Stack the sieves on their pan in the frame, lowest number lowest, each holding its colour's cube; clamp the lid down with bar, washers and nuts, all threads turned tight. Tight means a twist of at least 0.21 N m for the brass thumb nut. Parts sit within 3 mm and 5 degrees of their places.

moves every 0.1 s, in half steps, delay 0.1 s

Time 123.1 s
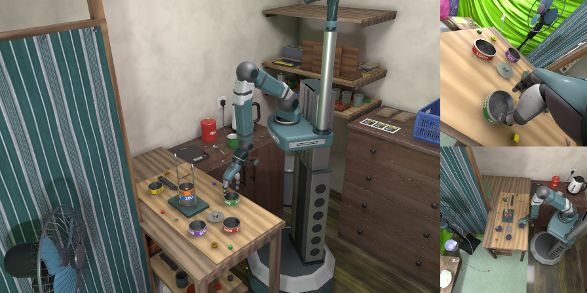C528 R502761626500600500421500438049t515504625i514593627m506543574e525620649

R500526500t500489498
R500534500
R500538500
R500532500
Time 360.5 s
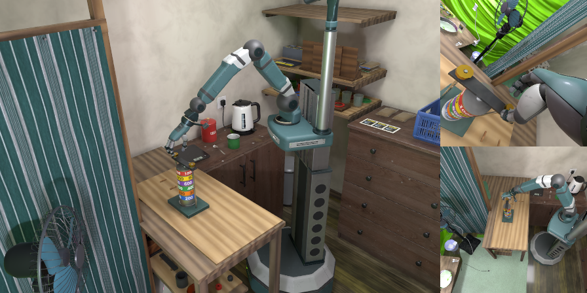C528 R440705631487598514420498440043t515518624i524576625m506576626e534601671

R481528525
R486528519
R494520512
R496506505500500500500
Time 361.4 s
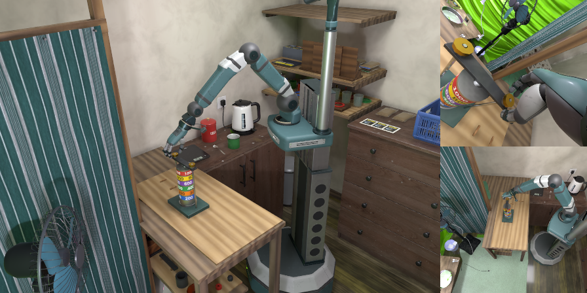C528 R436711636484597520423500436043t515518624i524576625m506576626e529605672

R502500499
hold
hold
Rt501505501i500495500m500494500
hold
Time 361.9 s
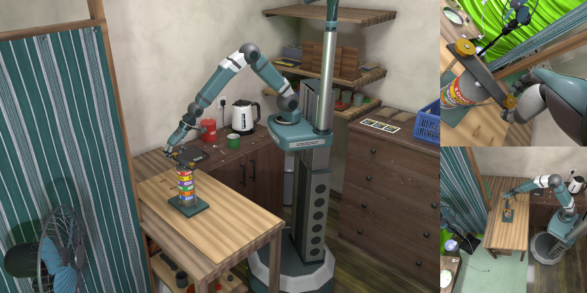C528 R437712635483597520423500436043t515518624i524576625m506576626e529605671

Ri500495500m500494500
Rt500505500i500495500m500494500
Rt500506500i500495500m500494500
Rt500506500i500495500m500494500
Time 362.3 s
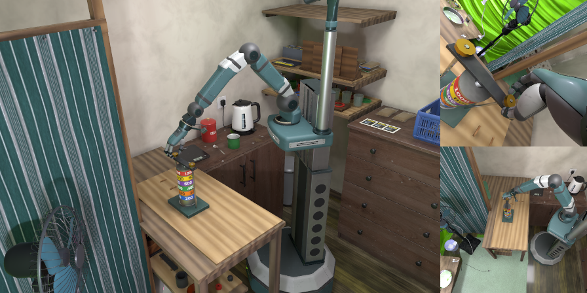C528 R437711635483597520423500436030t515524625i524569625m506568626e529605671

Rt500506500i500495500m500494500
Rt500501499i500495500m500499499
Rt501511497i499495499m500495498
Rt502523492i499491497m500490495
R500500500499502498500t503531488i498487495m499485493
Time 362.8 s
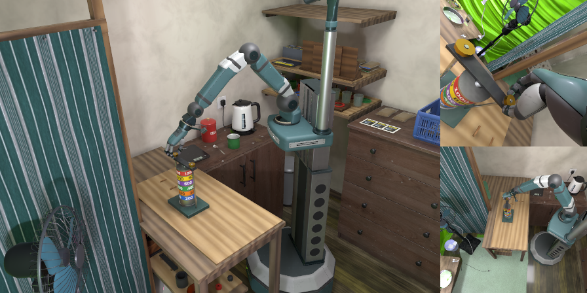C528 R437712635484597520423500436022t515527624i524565626m506564626e529605671

R500498500495508496500i498486495
R498498501490516492500
R497498502487520492500m500486494
R497496502487522492500
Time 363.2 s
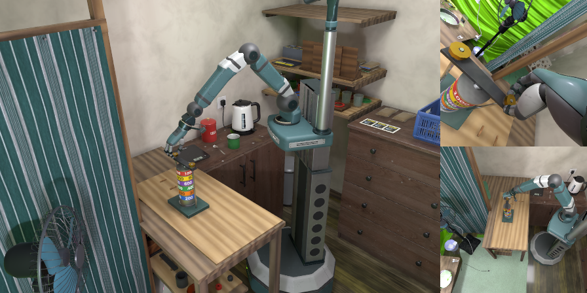C528 R437712635489598516419500442020t514529624i524565625m505563625e529605671

R497496502487522492500
R498498504487522492500
R498498504485522493500t507530488
R498498504485522493500
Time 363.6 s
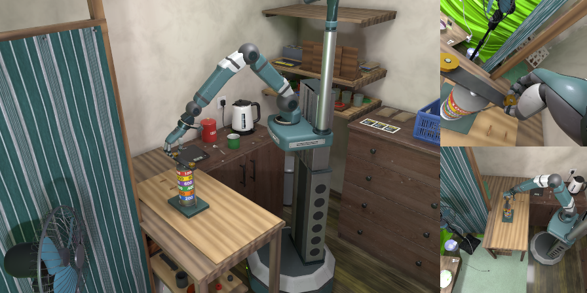C528 R437712635496600508411500455019t512529624i524564625m506563625e528605672

R498498504487522495500
R498498504487522495500t509529488
R498498504487522495500
R498498504485522496500
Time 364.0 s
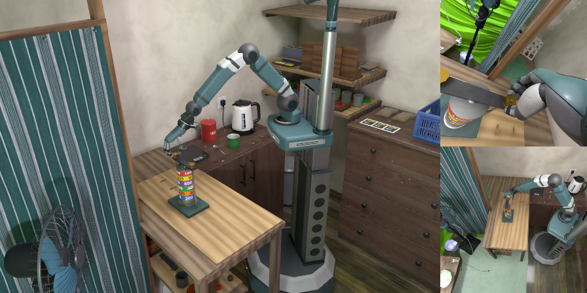C528 R437712636500600499405500467019t511529624i524564625m506563625e528605672

R499498506485522496500
R499498506485522496500t510530488
R499500506483522497500
R499500506484522499500
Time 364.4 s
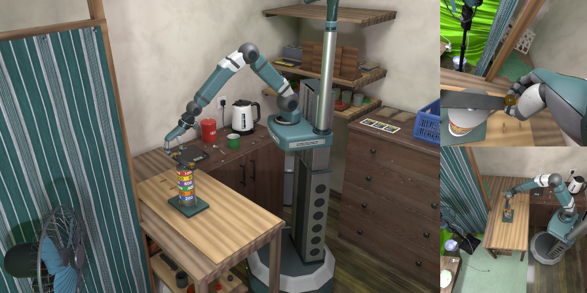C528 R436712636502599487401500484019t512529624i524564625m506563625e528605673

R499500506484522499500t511530488i498487495
R501500504483522500500
R501500504483522500500
R501500504483520500500t512530488i497486495
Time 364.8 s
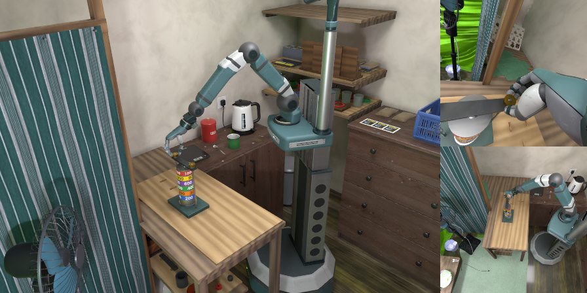C528 R437712636499597475400499499019t511529624i525564625m506563625e529604674

R499500503490514500500
hold
Rt514530488
hold
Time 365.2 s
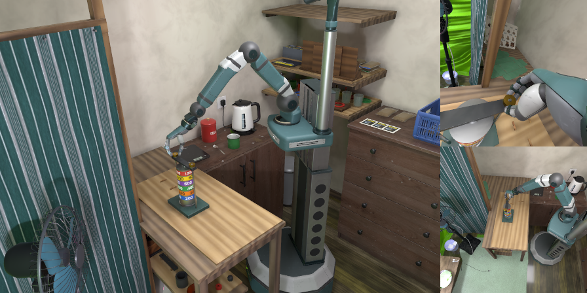C528 R437712636498595470400500507019t511529624i524564625m506563625e529604674

Rt511523492i498489496m499489496
Rt503508498i499496499m500496499
Rt499499500i500501500m500501500
Rt500497500i500503500m500503500
Rt500496500i500505500m500505500
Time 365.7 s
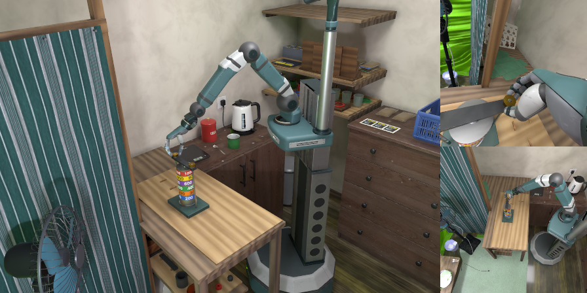C528 R436711636498595470400500507021t511528624i524564625m506564625e529604674

Rt503491500i500511500m500510500
Rt504492500i499507500m500508500
R500500500500500500500t503495500
Rt502499500
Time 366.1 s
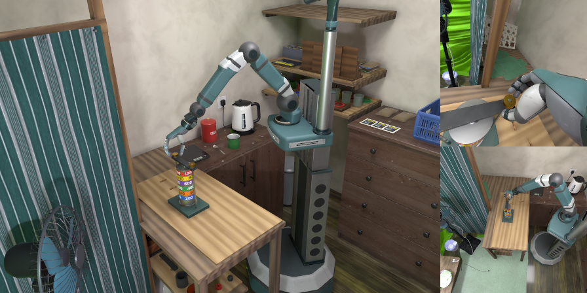C528 R436711636498595469400500507039t514519624i524574625m506573625e529604674

Rt501501500
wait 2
R499498498510488500500
R499498498519476499500
R499498496524472500500
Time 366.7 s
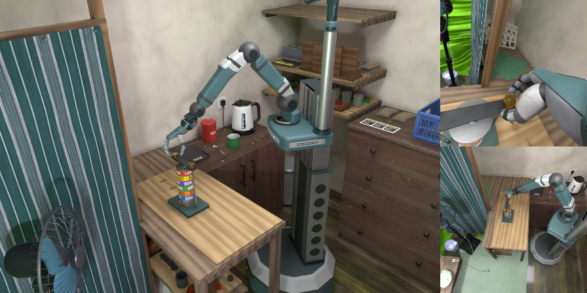C528 R436711636498596472400499504039t515520624i524574625m506574625e529604674

R499500496523470501500
R501500494522470504500
R501500494522470504500
R501500494521470505500
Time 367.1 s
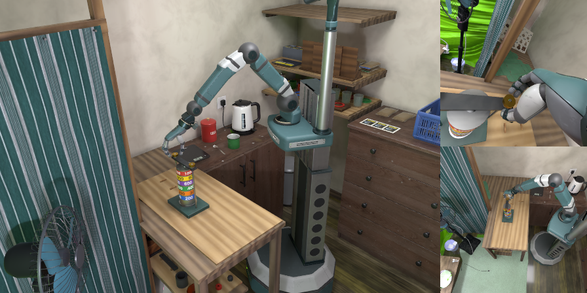C528 R436711636502599488402500483039t515520624i524574625m506574625e529605673

R501500497521470505500
R502500496520470508500
R502500496520470508500
R502500496518470509500
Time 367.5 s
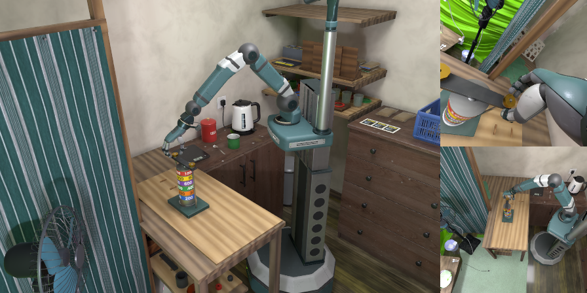C528 R436711636499600502407500464039t515520624i524574625m506574625e528605672

R502500496520470511500
R504500495519470514500
R505500497516472513500
R503500498510482508500
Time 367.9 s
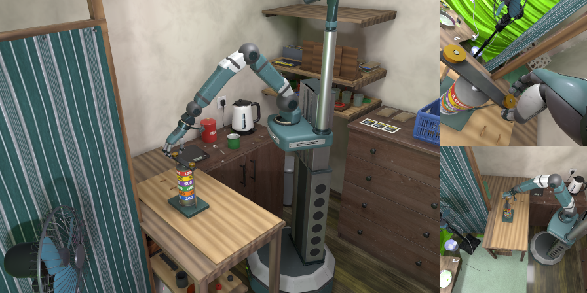C528 R436711635488598516419500442039t515520624i524574625m506574625e529605672

hold
hold
R500500500500500500500
hold
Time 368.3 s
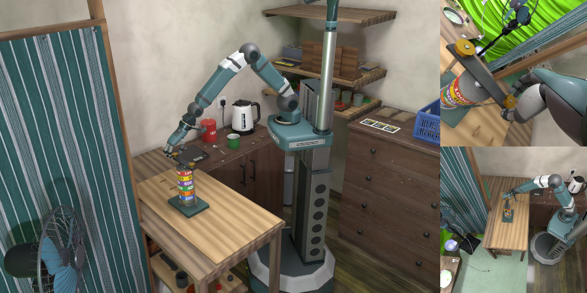C528 R437711635483597520424500435039t515520624i524574625m506574625e529605671

Rt500504500i500496500m500496500
hold
Rt500504500i500496500m500496500
Rt500503500i500496500m500496500
Rt500503500i500496500m500496500
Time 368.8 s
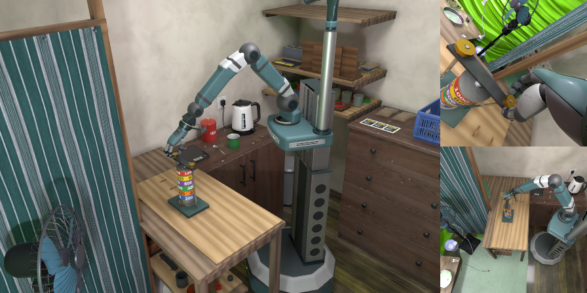C528 R437711635483597520424500436031t515523624i524570625m506570625e529605671

Rt500503500i500496500m500496500
Rt500503500i500496500m500496500
Rt500500501i500496500m500496500
Rt500498500i500501500m500496500
Rt501510498i499496499m500496499
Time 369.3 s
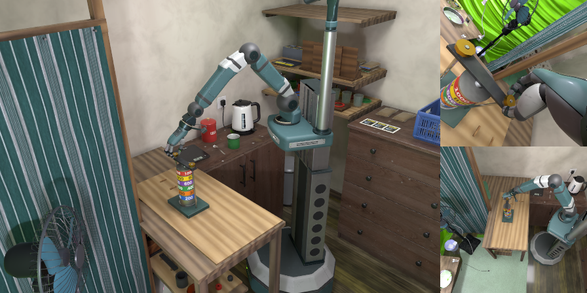C528 R437711635483597520424500436025t515525625i524565625m506565625e529605671

Rt502522493i499491497m500492496
Rt502522493i499489497m500491495
R498500501499502498500t501519494i499491497m500491496
R498498501495508496500t501519494i498489497m499489496
R497498502490516492500t501520494
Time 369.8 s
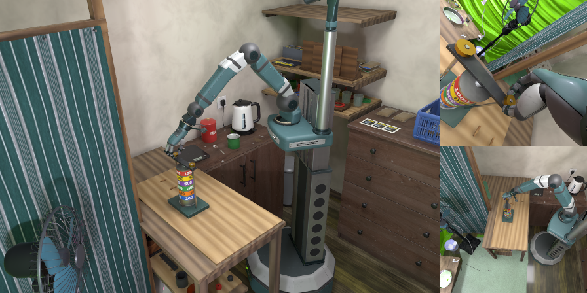C528 R437711635484597520423500436021t516528624i524564625m506564625e529605671

R497498502487520492500t501521494
R498498504487522492500t502523493i499489497m500489496
R496498505487522492500t503526491i498488496m500487495
R497500507487522492500t505528490i498487496m500486494
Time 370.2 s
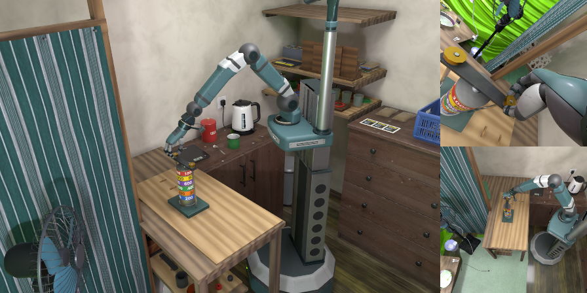C528 R437711635491599513416500446021t514528624i524563625m506564625e529605672

R497500507485522493500
R497500507485522493500
R497500507485522493500t507528490
R498500508485522493500
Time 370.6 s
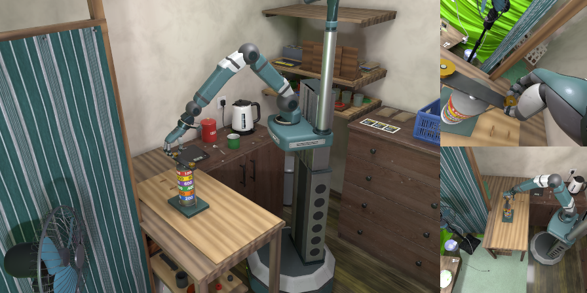C528 R437711635498600504408499460020t512528624i524562625m507564625e528605672

R498500508487522495500t509528490i498489496m498485494
R498500508485522496500
R500500510485524496500t511528490
R498500508485524496500
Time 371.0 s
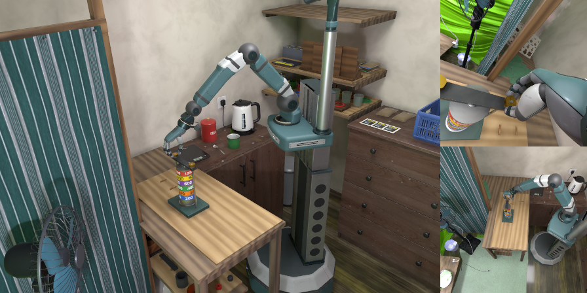C528 R436711635501600494403500474019t510528624i525561625m506565625e528605673

R498500508483522497500
R498500508484522499500t512527490i496488495
R498500508484522499500
R500500510482524498500t514527490i496487495
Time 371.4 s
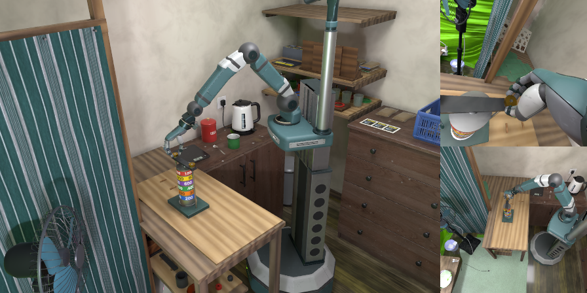C528 R437711635501599484401500488018t510529623i525562625m506564625e529605673

R500500510483524500500
R500500510483520500500
R500500510490514500500
hold
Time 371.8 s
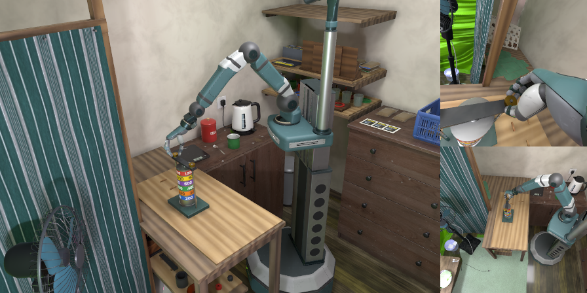C528 R437711636498596471400500504019t511529624i525563625m506564625e529604674

Rt513527489i497484493m500487494
hold
Rt510521493i497488496m500491496
Rt503507498i499496499m499497499
Rt499499500i500501500m499501500
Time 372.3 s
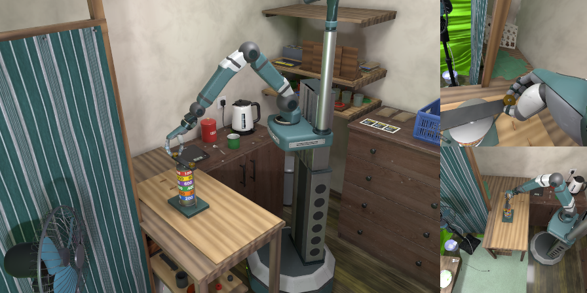C528 R437712636498595470400500506019t513529624i525564625m507563624e529604674

Rt500497500i500503500m499503500
Rt500495500i500505500m500505500
Rt502491500i500510500m500510500
Rt502493501i499508500m501508501
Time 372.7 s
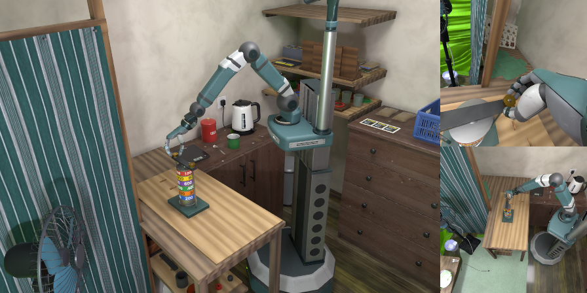C528 R436711636498595470400500507026t512526624i525567625m506566625e529604674

Rt502496501i499504500
R500500500
hold
Rt501501500
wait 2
R499500498510488500500
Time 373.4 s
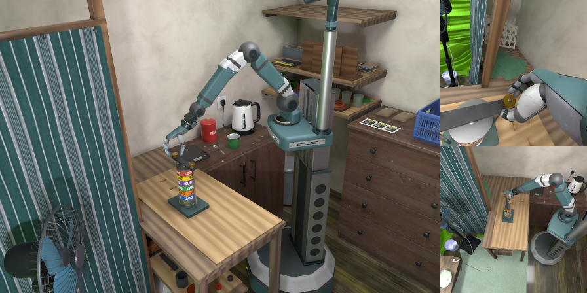C528 R436711636498595470400500507039t515520625i524574625m507574626e529604674

R498498497520476501500
R498498494523472501500
R501500494523472501500
R501500494521470502500
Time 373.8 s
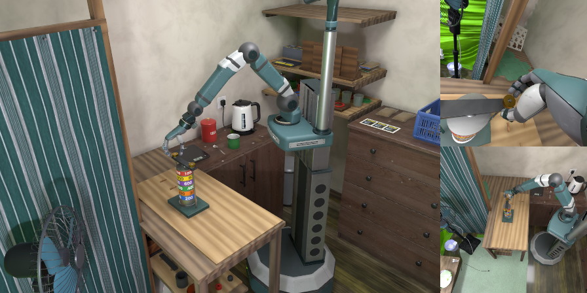C528 R436711636501598482400500491039t515520625i524574625m507574626e529604674

R499498496522470504500
R499500496521470505500
R502500496521470505500
R502500496520470508500
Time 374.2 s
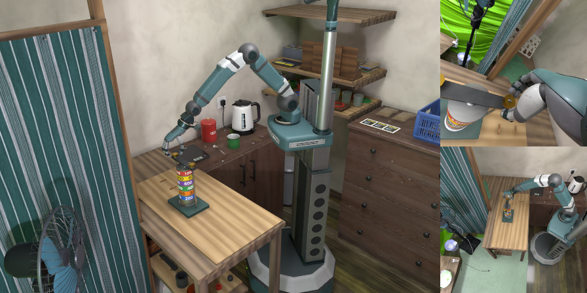C528 R436711636500600498405500469039t515520625i524574625m507574626e528605673

R502500496518470509500
R502500496520470511500
R504500495520468511500
R505500497518470512500
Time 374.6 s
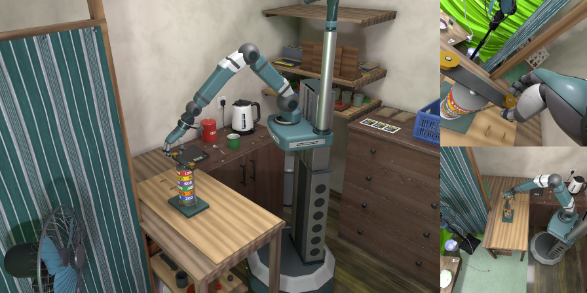C528 R436711636493599512414500449039t515520625i524574625m507574626e529605672

R503500498518472512500
R502500499511482509500
hold
R500500500500500500500
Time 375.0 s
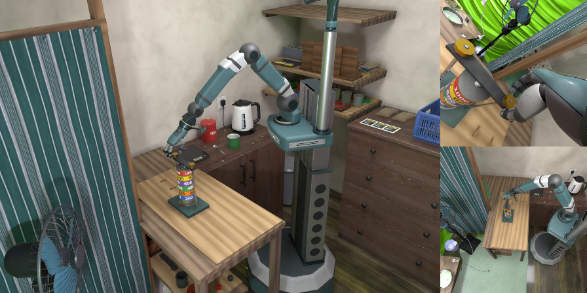C528 R437711636483597520423500436039t515520625i524574625m507574626e529605671

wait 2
Rt500506500i500495500m500494500
hold
Ri500495500m500494500
Rt500505500i500495500m500494500
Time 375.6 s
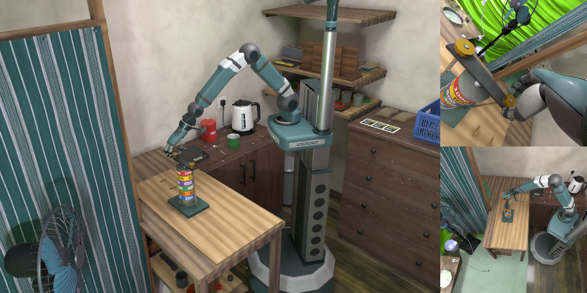C528 R437711635483597520423500436031t515524625i524570625m507570626e529605671

Rt500505500i500495500m500494500
Rt500500499i500495500m500494500
Rt500501500i500499500m500499500
Rt501513496i499495498m500494497
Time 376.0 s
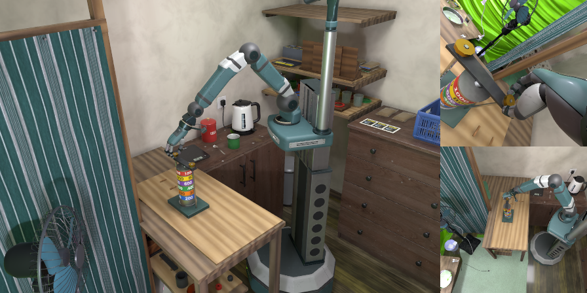C528 R437711635483597520423500436024t515526625i524566626m507564626e529605671

Rt502525493i498490497m499490495
Rt503532488i498486495m499486493
Rt504530489
R500498500495508496500i498485495m499486494
R498498501490516492500
R497498502488522489500
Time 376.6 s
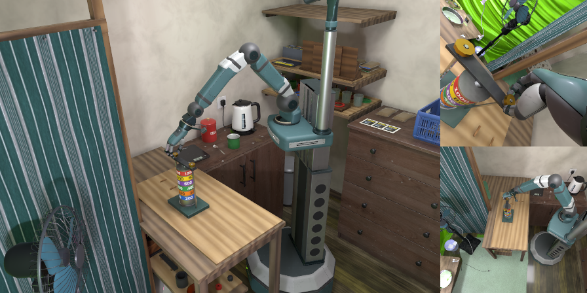C528 R437711636485597519422500437020t514529624i524564625m506563625e529605671

R497498502486522490500
R498498504487522492500
R498498504485522493500t509530489i498487496m500486494
R498498504485522493500
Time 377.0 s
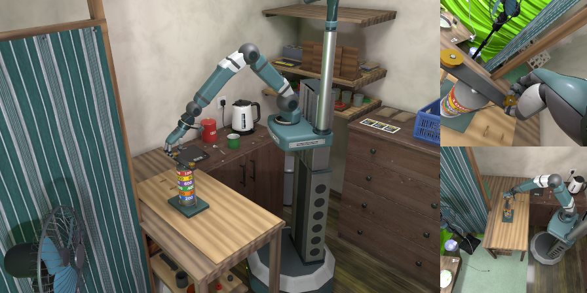C528 R437711635493599511414500450019t511529624i524563625m505563625e529605672

R498498504485522493500
R498498504485522493500
R499500506487522495500t513530489
R497500507487522495500
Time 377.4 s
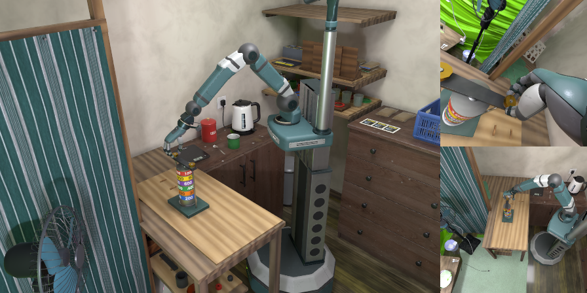C528 R436711635499600502407500464019t508529624i524562625m506564625e528605672

R497500507485524496500t515530488m499484493
R497500507485524496500
R498500508485522496500
R498500508485522496500
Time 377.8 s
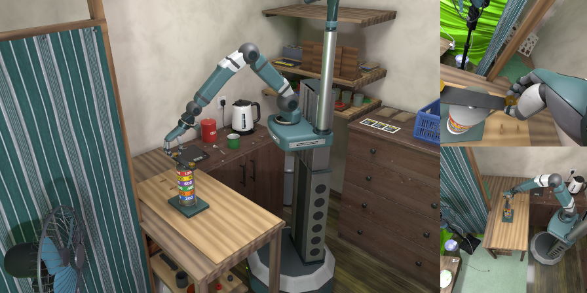C528 R437711635502600491402500478019t514529624i524562625m506565625e528605673

R498500508483524497500
R500500510482524498500
R498502508483522500500
R498500508483522500500
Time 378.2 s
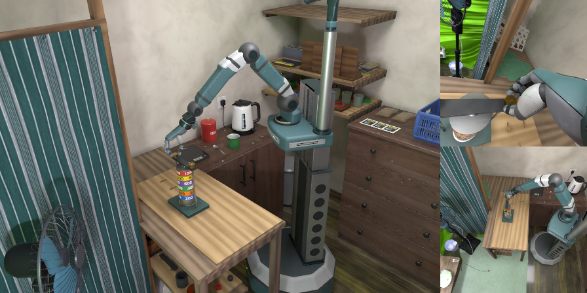C528 R437711635501598480400500494019t514530624i525562625m506565625e529604674

R498500508484520499500t511529489i496487495
R498500508490514500500
R497500507
hold
